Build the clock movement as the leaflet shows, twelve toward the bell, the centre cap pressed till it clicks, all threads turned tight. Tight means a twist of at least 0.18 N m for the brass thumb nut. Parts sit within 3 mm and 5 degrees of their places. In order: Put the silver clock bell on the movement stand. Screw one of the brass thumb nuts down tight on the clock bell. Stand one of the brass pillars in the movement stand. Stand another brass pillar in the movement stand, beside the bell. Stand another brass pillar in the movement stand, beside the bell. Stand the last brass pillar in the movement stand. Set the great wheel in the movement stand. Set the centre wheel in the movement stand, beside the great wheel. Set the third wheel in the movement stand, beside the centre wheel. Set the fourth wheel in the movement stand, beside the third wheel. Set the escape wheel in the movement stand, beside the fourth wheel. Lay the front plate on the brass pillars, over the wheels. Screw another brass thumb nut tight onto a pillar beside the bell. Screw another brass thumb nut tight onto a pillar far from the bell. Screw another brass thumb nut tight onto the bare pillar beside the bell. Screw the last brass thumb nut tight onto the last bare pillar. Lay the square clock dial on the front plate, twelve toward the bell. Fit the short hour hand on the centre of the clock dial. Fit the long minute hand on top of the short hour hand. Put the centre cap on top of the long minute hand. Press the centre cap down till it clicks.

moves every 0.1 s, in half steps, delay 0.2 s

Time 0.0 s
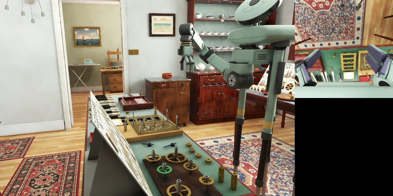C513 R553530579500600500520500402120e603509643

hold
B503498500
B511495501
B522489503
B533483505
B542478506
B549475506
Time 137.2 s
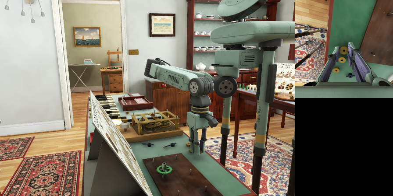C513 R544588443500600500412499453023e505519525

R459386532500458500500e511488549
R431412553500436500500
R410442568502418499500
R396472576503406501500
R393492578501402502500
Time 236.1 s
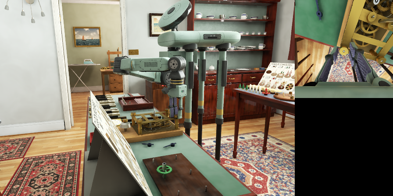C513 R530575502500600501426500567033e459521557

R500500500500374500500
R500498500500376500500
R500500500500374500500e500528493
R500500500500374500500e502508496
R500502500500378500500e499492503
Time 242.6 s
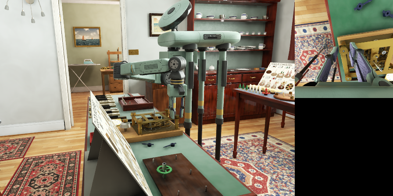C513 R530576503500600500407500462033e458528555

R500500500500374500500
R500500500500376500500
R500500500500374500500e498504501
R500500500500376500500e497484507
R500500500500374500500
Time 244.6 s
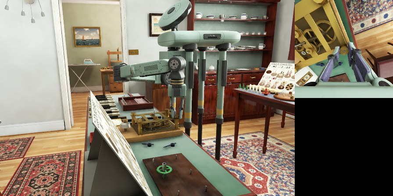C513 R530576503500600500595500470023e458529555

R499498498500626500500
R499498498500626500500
R499498498500626500500
R499498498500626500500
R499498498500624500500
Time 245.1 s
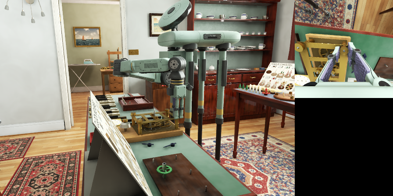C513 R531576503500600500515500401023e458521557

R499498498500624500500
R499498498500626500500e506476506
R499498498500626500500e502500499
R499498498500626500500
R499498498500626500500e502498499
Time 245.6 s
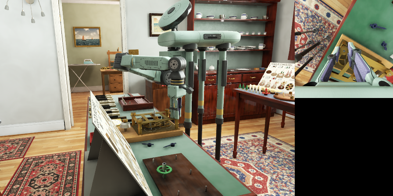C513 R531576503500600500418500442023e459515558

R497498499500626500500e502504496
R497498499500628500500e502500499
R497498499500624500500e498502501
R497498499500624500500
R497498499500626500500e500502500
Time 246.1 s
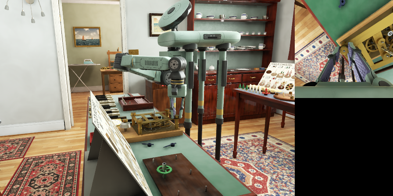C513 R531576503500600500413500549023e460515558

R497498499500628500500e500502500
R497498499500626500500
R497498499500618500500
R498498501500576500500
R498498501500532500500
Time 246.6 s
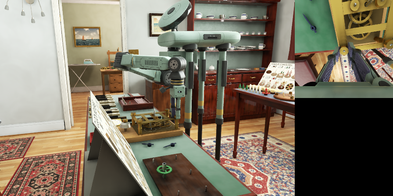C513 R531576502500600500504500600023e460511559

hold
hold
R498498501500498500510
hold
hold
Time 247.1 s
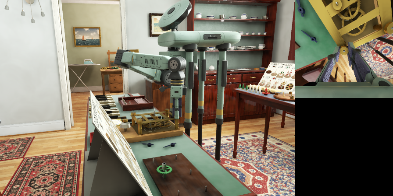C513 R531576502500600500518500598024e461510560

hold
R502500499500492500500
R500500500500450500500
R500500500500404500500e493536488
R500500500500380500500
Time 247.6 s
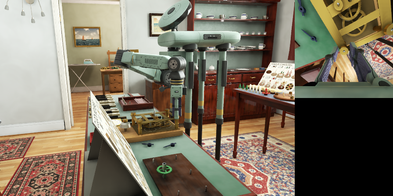C513 R530576503500600500504500600033e460511560

R500500500500376500500
R500500500500376500500
R500500500500376500500
R500502500500374500500e499538487
R500500500498374501500
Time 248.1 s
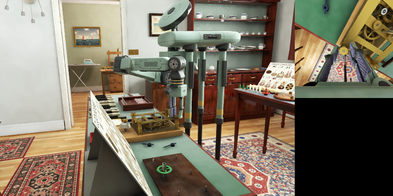C513 R530576503500600500413500549033e458520557

R500500500498374501500
R500500500500376500500
R502500499500378500500
R500500500500378500500
R500500500500376500500e500500500
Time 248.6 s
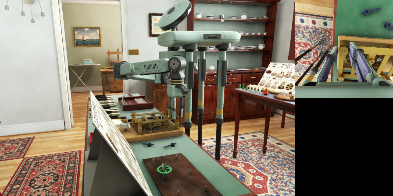C513 R530576502500600500418500442033e458528555

R500500500500376500500
R500500500498374501500
R500502500500376500500e501508497
R500500500500378500500e499484505
R500500500500376500500
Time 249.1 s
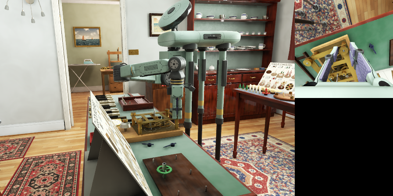C513 R530576502500600500516500401033e458530555

R500500500498376501500
R500500500500374500500e502504496
R500500500500374500500e501490502
R500500500500384500477
R500500500500424500500
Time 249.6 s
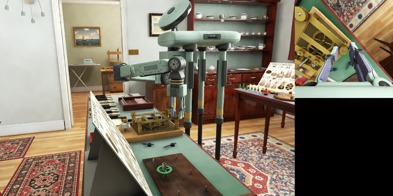C513 R530576503500600500596500471033e458529555

hold
hold
hold
R500500500500500500500
R500500500500508500500
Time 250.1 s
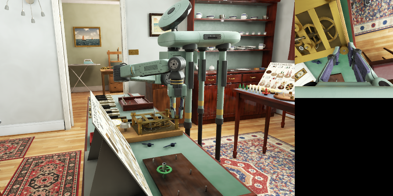C513 R530576503500600500600500504023e458530555

R500500500500550500500
R500500500500594500500
R500500500500620500500
R500500500500624500500
R500500500500626500500
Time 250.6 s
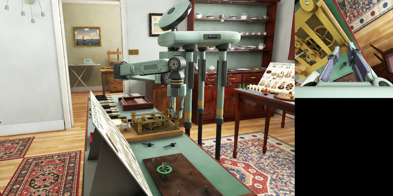C513 R530576503500600500587500451023e458526556

R501500497500624500500
R501500497500622500500
R499500498500626500500
R499500498500626500500
R499500498500626500500
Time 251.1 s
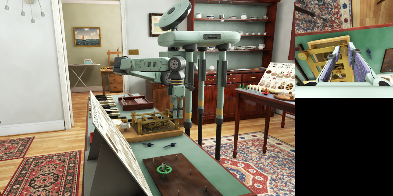C513 R531576503500600500494500400023e459518558

R499498498500624500500e503494498
R498498497500622500500
R498498497500626500500e500508496
R498498497500628500500e501506497
R498498497500626500500
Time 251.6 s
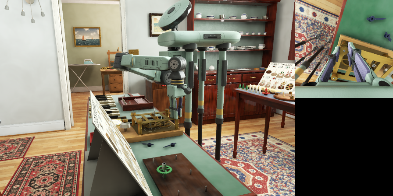C513 R531576503500600500407500462023e460514559

R496498498500624500500e500500500
R497498499500626500500
R497498499500626500500e498512497
R497498499500624500500
R497498499500628500500e501496502
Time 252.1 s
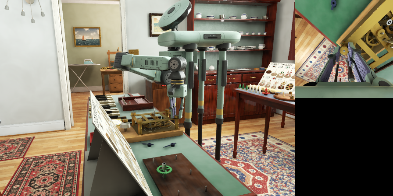C513 R531576503500600500425500566023e460514558

R498496501500628500500e500502500
R500496500502620499500
R499496498500576500500
R498496501500532500500
hold
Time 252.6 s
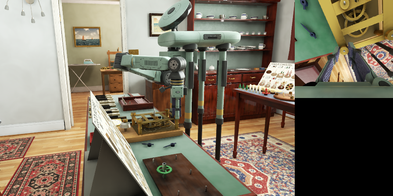C513 R530576502501600500514500599023e460513559

hold
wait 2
R500498500500516500500
R500498500500528500500
R500496500500524500500
hold
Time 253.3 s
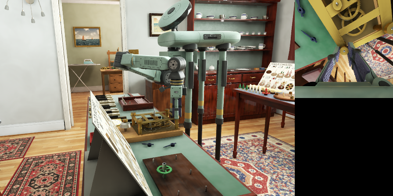C513 R530576503501600500524500597023e460512560

hold
R500496500500502500510
hold
hold
hold
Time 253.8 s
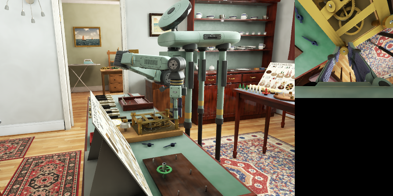C513 R530576502500600500531500595025e460511560

R500498500
R498478501e500498500
R491456505500494500500
R457444519500470500500
R418446535500442500540
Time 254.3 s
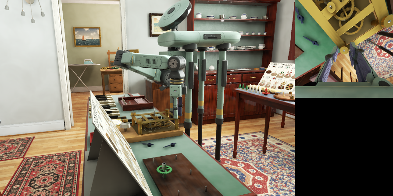C513 R530572503500600500531500595033e460510560

R389464548500424500540
R377482555500414500540e426542591
R372494556501410502540e430556593
R372500556501410502540e442538602
R372502556501410502540e455520611
